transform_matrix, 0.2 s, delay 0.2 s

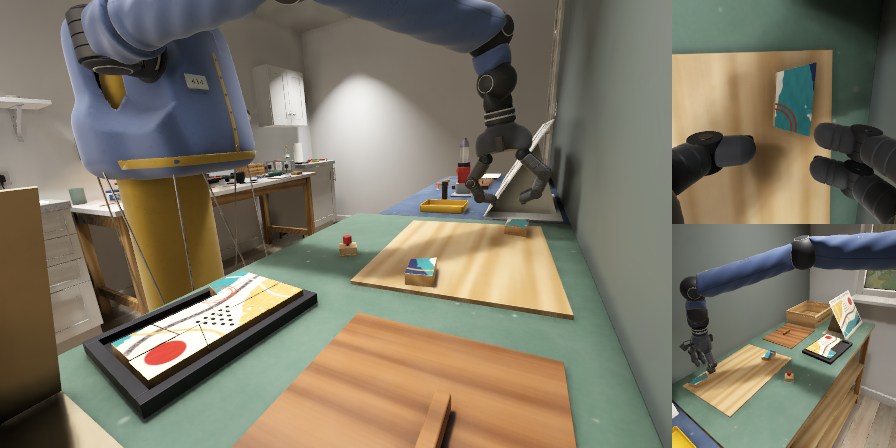R 983 33 86, 14 5 -99, 98 -16 13, 44, tips 0 -34 158, 15 33 161, -15 33 160. Camera 929 -768 242, -43 87 -25, 90 42 -7
matrix: 0.150 0.978 0.143 0.983 0.986 -0.158 0.049 0.033 0.070 0.134 -0.988 0.086; gripper: 0.044; thumb: 0.000 -0.034 0.158; index: 0.015 0.033 0.161; middle: -0.015 0.033 0.160

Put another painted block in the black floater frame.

matrix: 0.152 0.988 0.021 1.004 0.988 -0.152 0.003 0.053 0.006 0.020 -1.000 0.072; index: 0.015 0.032 0.160; middle: -0.015 0.032 0.160
